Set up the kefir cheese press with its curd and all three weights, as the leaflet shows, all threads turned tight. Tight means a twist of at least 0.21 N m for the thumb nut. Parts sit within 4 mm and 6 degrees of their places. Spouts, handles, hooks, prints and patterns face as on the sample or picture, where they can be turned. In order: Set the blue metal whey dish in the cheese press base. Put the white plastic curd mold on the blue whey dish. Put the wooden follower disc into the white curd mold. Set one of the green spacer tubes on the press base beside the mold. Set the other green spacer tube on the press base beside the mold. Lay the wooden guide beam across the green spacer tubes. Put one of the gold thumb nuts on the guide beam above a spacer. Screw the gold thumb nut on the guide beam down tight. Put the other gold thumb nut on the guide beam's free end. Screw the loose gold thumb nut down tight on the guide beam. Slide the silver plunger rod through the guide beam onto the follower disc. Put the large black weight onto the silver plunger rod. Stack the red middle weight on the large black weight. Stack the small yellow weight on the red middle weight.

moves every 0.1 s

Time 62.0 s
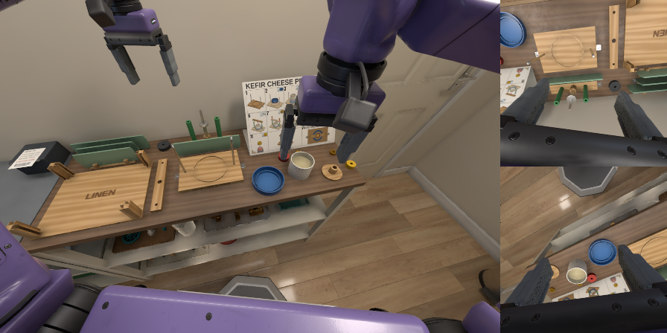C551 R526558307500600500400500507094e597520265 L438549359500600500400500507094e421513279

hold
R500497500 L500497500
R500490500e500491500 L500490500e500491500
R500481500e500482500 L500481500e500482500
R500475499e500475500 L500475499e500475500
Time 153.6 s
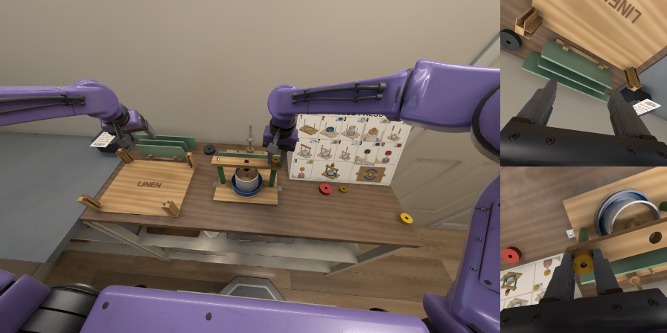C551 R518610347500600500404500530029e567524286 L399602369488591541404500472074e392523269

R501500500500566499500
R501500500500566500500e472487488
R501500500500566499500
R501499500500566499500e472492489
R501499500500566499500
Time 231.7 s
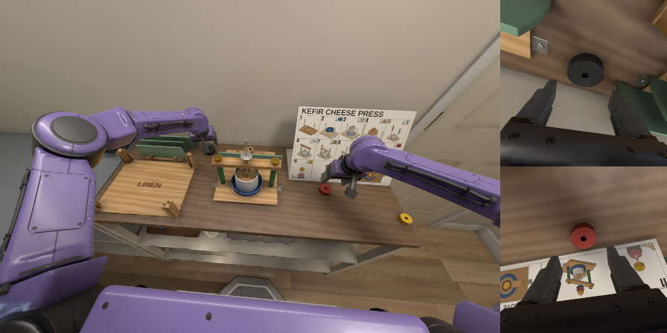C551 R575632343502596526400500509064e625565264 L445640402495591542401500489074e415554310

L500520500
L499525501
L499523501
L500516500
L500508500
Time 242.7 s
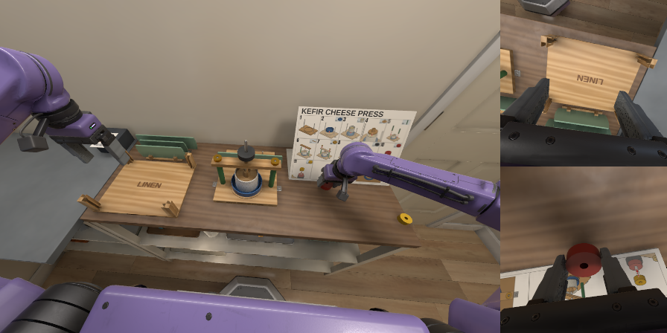C551 R570638345502597525400500507047e623566269 L399587328500600500400500506094e366565258

R456450503
R452453503
R450455503e475475525
R449457503
R448458503
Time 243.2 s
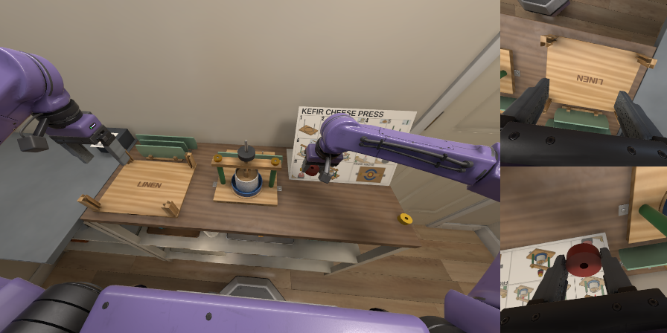C551 R549617346502597525400500507047e613553279 L399587328500600500400500506094e366565258

R447459503501500500500
R447459503e462473520
R447459503e460475518
R447460503e458477516
R447460503e455476514
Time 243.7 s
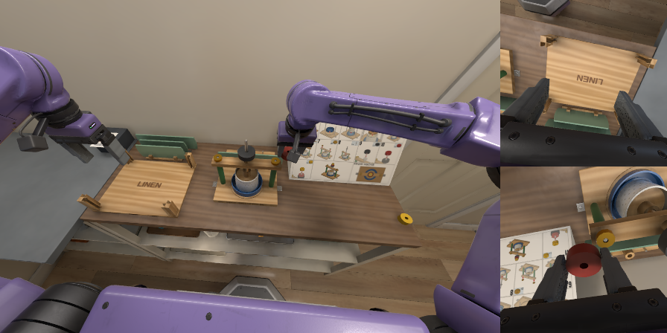C551 R525598347502597526400501507047e595541288 L399587328500600500400500506094e366565258

R447461503e453478511
R446460503e451480509
R448463502e451484507
R452467502
R460476502
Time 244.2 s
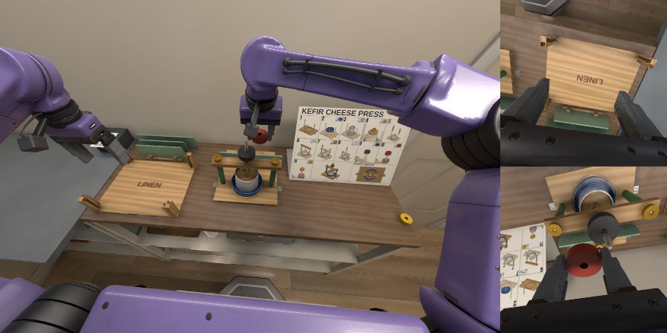C551 R502581348502597525400501507047e573532292 L399587328500600500400500506094e366565258

R471486502
R483495501
R493501501
R499502500
hold
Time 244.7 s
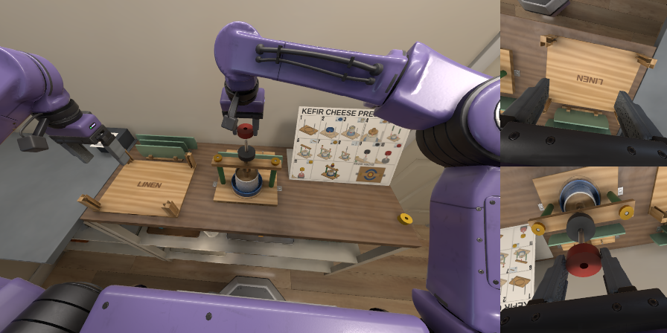C551 R493579349502597526400500507047e565531293 L399587328500600500400500506094e366565258

hold
hold
hold
R500506499
R501512499e503506504
R501516499
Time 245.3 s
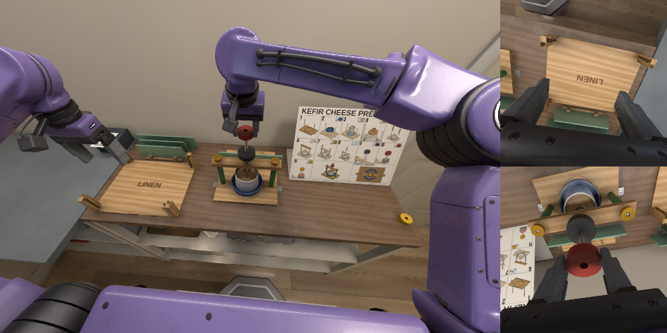C551 R494581349502597526400500507047e565532293 L399587328500600500400500506094e366565258

R501515499
R500516499
R500518499
R500525499e503510507
R501529499
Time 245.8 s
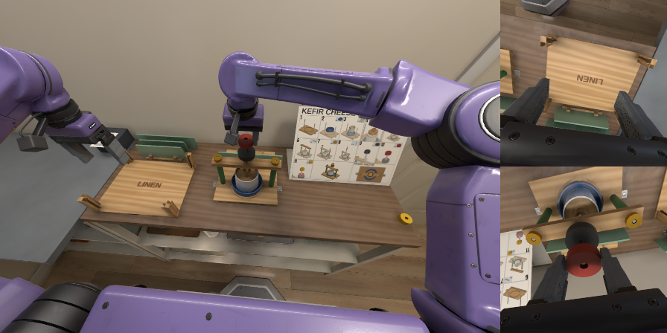C551 R494589349502597526400500507047e567535295 L399587328500600500400500506094e366565258

R501527500
R501519500
hold
hold
R500500499
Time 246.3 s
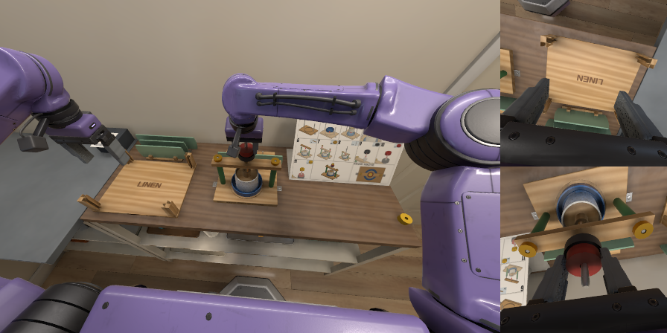C551 R494597349502597526400500507047e567537297 L399587328500600500400500506094e366565258

hold
hold
R500501500500500500517
hold
hold
hold
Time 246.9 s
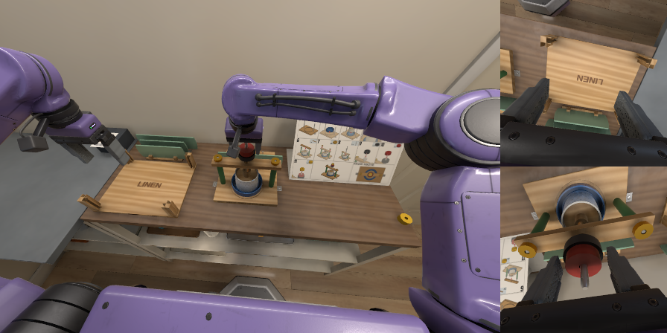C551 R494598349502597526400500507064e567537297 L399587328500600500400500506094e366565258

R500495500
R500488500
R501474499e499493496
R502459499e498488492
R513455497e508485489
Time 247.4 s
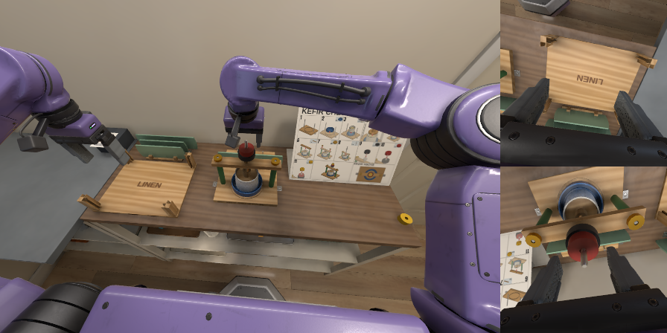C551 R494587348502597526400500507064e567535295 L399587328500600500400500506094e366565258

R531466492e526486485
R549484487e545493484
R559500485e554500482
R561511485499500500497e556507481
R560516485e555512480
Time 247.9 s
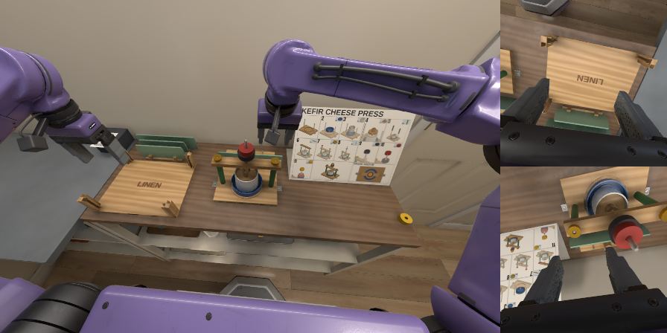C551 R513582344501596527400500507061e585532288 L399587328500600500400500506094e366565258

R559520485e553516478
R559522485e551519475
R559523484e549522472
R559523484e546525470
R559523485e543527467
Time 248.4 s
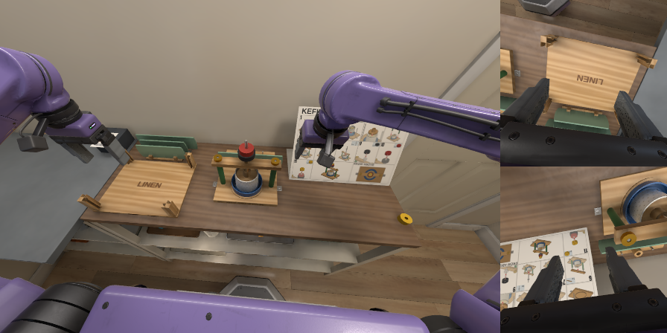C551 R543592337501596526400500507061e609541276 L399587328500600500400500506094e366565258

R558523485e540530464
R558523485499500499497e537533462
R558524484
R558524485
R559524485
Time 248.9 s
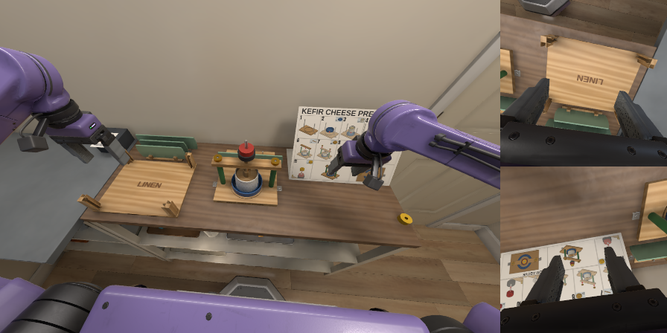C551 R569602330502597526400500507058e626556259 L399587328500600500400500506094e366565258

R558523485
R558523484500500500500
R558523484
R559523485
R559524485500501499497
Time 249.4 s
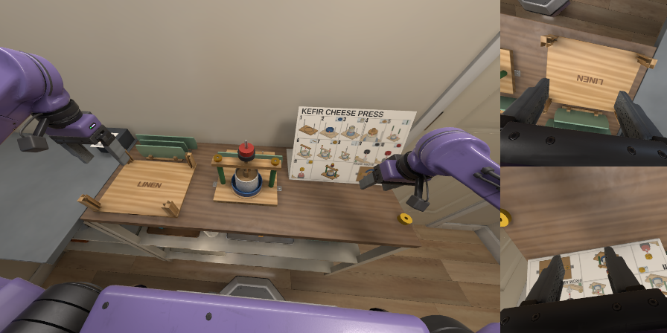C551 R595612324501596526400499506057e632573238 L399587328500600500400500506094e366565258

R558524485
R557524485
R557525485
R557527486
R556528486
